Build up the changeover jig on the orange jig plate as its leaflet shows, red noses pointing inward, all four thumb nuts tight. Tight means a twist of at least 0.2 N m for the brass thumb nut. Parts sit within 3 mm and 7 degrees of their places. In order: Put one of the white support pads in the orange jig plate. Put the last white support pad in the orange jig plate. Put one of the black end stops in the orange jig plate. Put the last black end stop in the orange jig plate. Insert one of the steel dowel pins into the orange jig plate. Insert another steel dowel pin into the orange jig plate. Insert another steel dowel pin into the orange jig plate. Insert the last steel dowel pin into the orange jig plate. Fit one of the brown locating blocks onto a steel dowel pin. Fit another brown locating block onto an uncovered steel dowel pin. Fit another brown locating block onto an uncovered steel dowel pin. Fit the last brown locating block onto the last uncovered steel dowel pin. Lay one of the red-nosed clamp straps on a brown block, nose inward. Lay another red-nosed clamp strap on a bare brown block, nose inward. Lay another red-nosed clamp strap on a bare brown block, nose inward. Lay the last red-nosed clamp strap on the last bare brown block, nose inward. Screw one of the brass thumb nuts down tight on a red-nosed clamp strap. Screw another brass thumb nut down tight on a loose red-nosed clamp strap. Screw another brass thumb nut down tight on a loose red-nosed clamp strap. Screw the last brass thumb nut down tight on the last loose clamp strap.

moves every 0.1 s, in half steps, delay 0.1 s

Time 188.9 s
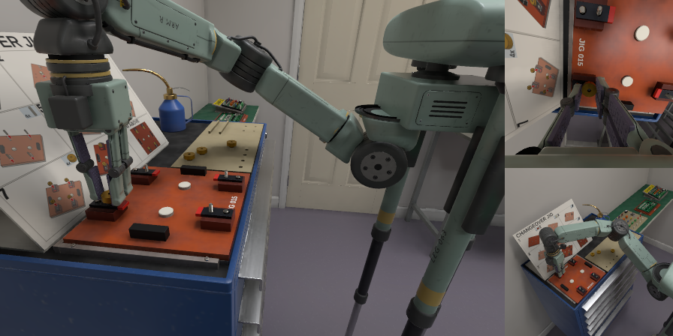C525 R451548333500600500600500503027e497512407

R500502500500404500500
R499502499500382500500
R499500499500380500500
R500500500500378500500
R501502499500380500500
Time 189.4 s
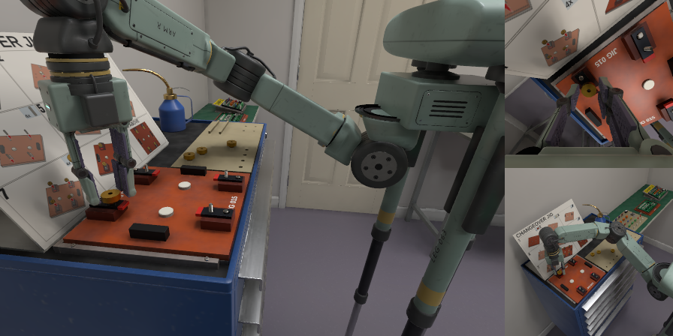C525 R450548333500600500551500586032e494518406

R501502499500380500500
R500500500500378500500
R500500500500378500500e497510500
R500500500500378500500
R500500500500380500500
